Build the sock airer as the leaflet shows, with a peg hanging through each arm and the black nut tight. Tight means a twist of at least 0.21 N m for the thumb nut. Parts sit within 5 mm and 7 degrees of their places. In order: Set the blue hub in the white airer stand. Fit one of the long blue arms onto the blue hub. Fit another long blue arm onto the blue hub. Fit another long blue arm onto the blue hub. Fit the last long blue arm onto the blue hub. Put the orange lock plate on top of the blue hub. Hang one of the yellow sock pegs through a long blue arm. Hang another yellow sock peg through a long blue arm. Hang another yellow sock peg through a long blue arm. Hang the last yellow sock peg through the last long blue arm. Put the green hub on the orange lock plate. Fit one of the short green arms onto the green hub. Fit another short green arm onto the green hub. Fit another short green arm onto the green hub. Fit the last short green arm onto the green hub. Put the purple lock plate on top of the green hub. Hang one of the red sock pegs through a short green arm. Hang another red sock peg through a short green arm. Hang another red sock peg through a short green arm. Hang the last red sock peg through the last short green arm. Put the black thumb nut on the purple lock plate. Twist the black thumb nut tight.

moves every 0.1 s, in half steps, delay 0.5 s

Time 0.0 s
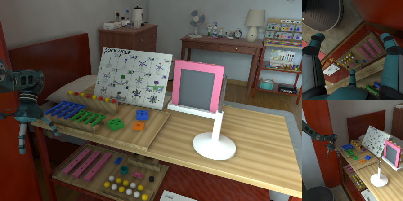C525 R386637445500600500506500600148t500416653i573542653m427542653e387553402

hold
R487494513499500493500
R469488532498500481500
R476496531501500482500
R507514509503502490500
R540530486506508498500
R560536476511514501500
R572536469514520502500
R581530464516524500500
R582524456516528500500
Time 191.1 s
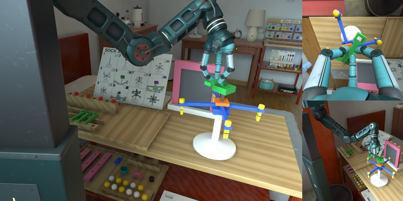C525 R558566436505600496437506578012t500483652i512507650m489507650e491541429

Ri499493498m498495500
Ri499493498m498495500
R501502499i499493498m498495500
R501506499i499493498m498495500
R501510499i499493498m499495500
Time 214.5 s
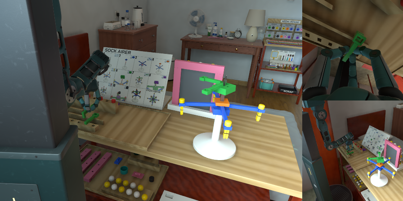C525 R438618479500600500591500458010t500482652i509505650m491505649e433570409

R609442481499550496500
R609442481500550494500
R609442481500548494500
R609442478502548496500
R608442480502546496500i490493494m507495496
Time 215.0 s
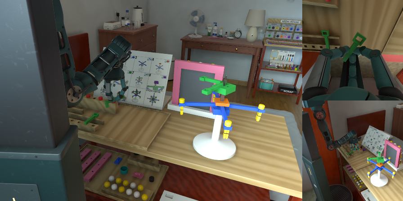C525 R467603473504600500566497425009t500482652i509505650m491505649e438570412

R608442480503546495500i490493494m507495496
R608440480503546495500i490493493m507495496
R606442478504546496500i490493493m507495496
R606442478504546496500i490493493m507495496
R606442478504544496500i490493494m506495496
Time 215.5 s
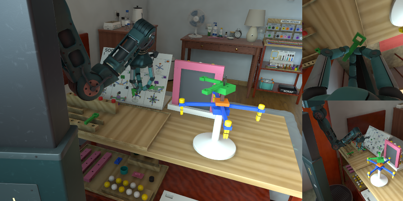C525 R496587468506600499527497404009t500482652i509505650m491505649e451567419

R606442478507544496500i490492494m506495496
R606444475507544496500i490492493m506495496
R607448473507544496500i490492493m506495496
R610452470507544496500i490492493m506495496
R610456467507542496500i490492493m506495496
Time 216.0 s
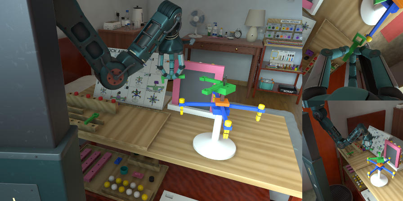C525 R525571462508600499484501401009t500482652i509505650m491505649e471559423

R610470459507540496500i491492493m506495496
R608486453507538496500i491492493m506495496
R598510448507530496500i491492493m506495496
R584528447504522496500i491492493m506495496
R561538454502514496500i491492493m506495496
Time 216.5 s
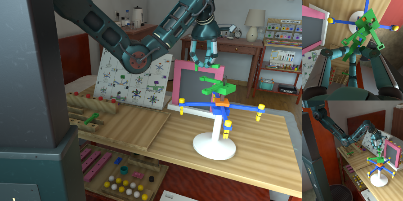C525 R554557455510599502446507416009t500482652i509505650m491505649e489545423

R542536466502508496500i491492493m506495496
R524528479i491491493m506495496
R512516489i491491493m506495496
R504506496i491491493m506495496
Ri491491493m506495496
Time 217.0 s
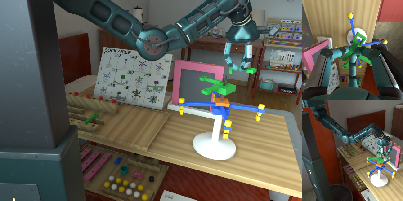C525 R580558441513599504425512435009t500482652i509505650m491505649e501533417

Ri491491493m505495496
Ri491491493m505494496
Ri491491493m505494496
Ri491491493m505494496
Ri491491493m505494496
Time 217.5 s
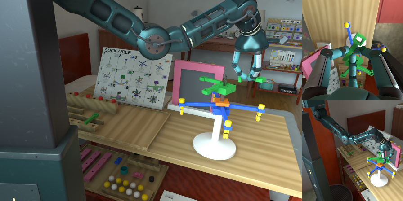C525 R585563437514599505424514437009t500482652i509505650m491505649e503532414

Ri491491493m505494496
R499500499i491491493m505494496
R488502495501500501500i491491493m505494496
R477502489501500504500i491490493m505494496
R467504484502502506500i491490493m505494496
R464506484504502504500i491490493m505494496
R468510485504500504500i491490493m505494496
R475510490501500504500i491490493m505494496
R485508492i491490493m505494496
R492504497500500503500i492490493m505494497
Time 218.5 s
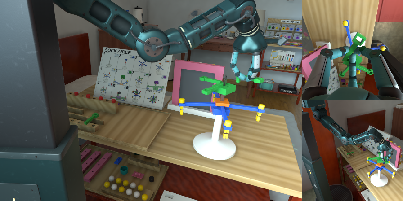C525 R583563436513599505423513437009t500482652i509505650m491505649e501534414

R496506498i492490493m504494497
R500510500i492490493m504494497
R500508497i492490493m504494496
R497504497i492490493m504494497
R497502497i492490493m504494497
